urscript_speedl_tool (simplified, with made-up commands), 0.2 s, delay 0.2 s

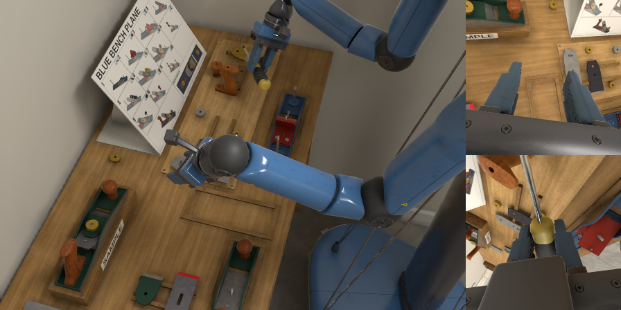R 64 1128 1154, -35 83 -44, 86 47 19, 29. L -111 1020 740, -46 77 44, 55 -14 82, 52. Base. Camera 1269, 0 80 60, 100 0 0

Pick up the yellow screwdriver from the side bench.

right: speedl(in_tool([-0.148, -0.161, 0.148, 0.72, -0.44, 0.14]), a=5)
right: rq_move(194)
left: speedl(in_tool([-0.016, 0.252, 0.082, -0.62, 0.04, 0.07]), a=5)
left: rq_move(113)
set_base([0.000, 0.000, 0.00])
